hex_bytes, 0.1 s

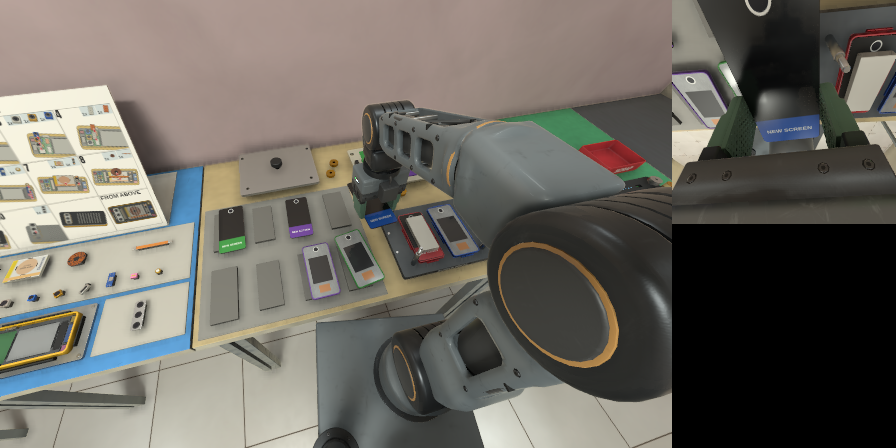R 85 435 363, 1 100 -4, 94 1 34, 63. Base. Head -4 54. Camera 548, 0 81 58, 100 0 0

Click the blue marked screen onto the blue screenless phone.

79490C7FE81280E83F64D800800800800800
